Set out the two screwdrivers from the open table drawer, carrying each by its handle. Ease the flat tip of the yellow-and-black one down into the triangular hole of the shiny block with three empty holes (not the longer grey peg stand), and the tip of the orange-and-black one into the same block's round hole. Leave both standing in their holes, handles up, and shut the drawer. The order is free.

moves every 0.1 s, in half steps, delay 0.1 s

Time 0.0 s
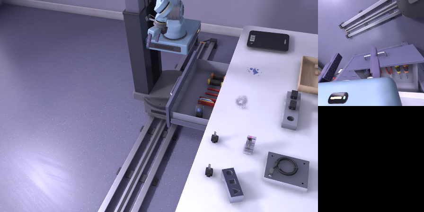C545 R478752633473596495552519583072e502655701

hold
R500496500
R500484500e500484500
R500468500e500466500
R500454500e500458502
R500450500e501458506
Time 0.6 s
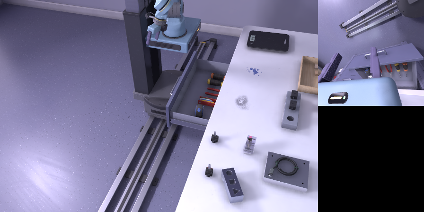C545 R478745633473596495552519583072e502649701

R500454500e502460502
R500458500e500460500
R500460500e498460500
R500460500e500460500
R500462500e500460498
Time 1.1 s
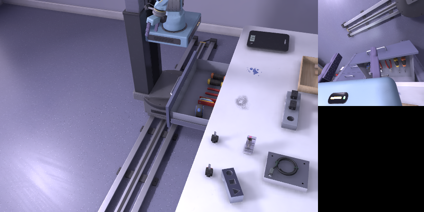C545 R478733633473596494553519583072e502638702

R500464500e500460498
R500470500e499462494
R500484500e499472492
hold
hold
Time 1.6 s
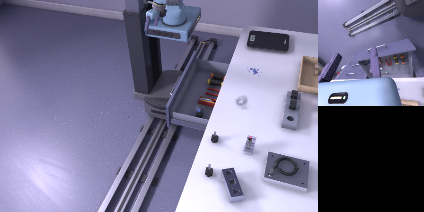C545 R478727633473596494552519583072e502630700

hold
hold
R503502490496506498495
R506506479490512495485
R511512469485518490500
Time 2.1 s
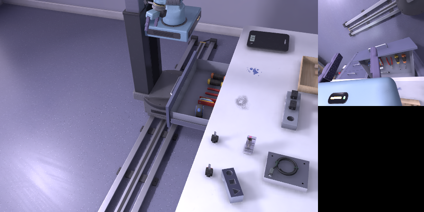C545 R479728631475596492557521580061e502630699

R514516461481522488487
R515518455479524488500
R517518455477526488491
R516516457479526486500
R518516460481526486497
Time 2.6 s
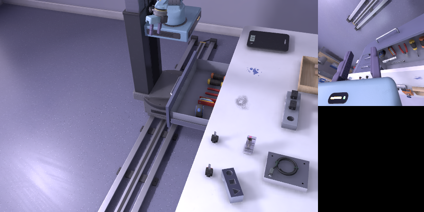C545 R483732620482596480574527562041e501632694

R520518458479528486500
R522518462482528484500
R522518464484526482500
R524516464484526482500
R525518468486528482500
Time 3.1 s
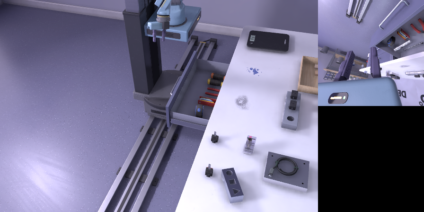C545 R490738608491594466592521534039e502635685

R525518470486528482500
R527518471488528483500
R529518473488528481500
R531520477490528479500
R530520479492528479500
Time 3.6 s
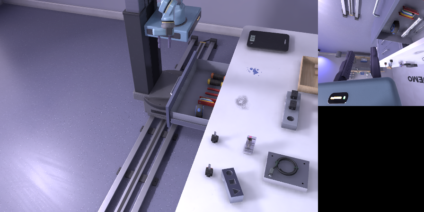C545 R497743601497590457600506506039e503638678

R532520481492528479500
R532518483492528479500
R532518485494528477500
R533520487496528478500
R533520489498528478500
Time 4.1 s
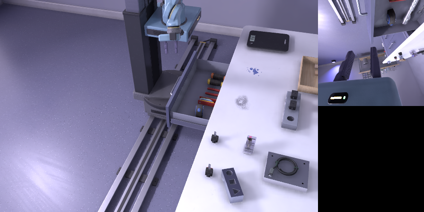C545 R506748596503588452596485479039e503641672

R537520492500526478500
R535520494500526478500
R535520496500528478500
R532520497502528476500
R534520499504526476500
